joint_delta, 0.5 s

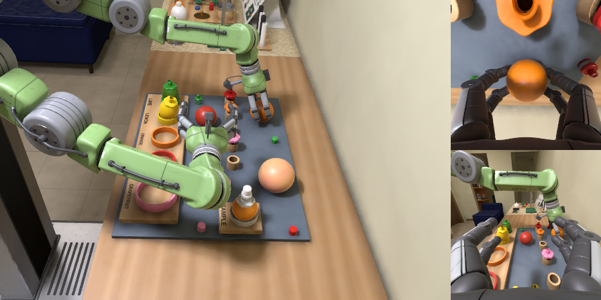R joints 17 8 37 37 138 -135 42, 530 -80 1061, 0 100 0, 100 0 0, 95, tips 19 -55 147, 18 55 146, -18 55 146, -18 -55 147. L joints -4 25 37 25 21 -79 -64, 705 161 909, 34 0 -94, 1 100 1, 57, tips 18 38 147, 18 -36 147, -18 -33 146, -18 36 146. Torso joints 816. Base. Camera 519 -843 1604, 6 76 -65, 100 -3 6

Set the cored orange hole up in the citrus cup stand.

R501496503503502498503499t500500500i500499501m500500501r500499501 L506463557519540456509485t500487498i500520496m500520495r500480496 B500500500
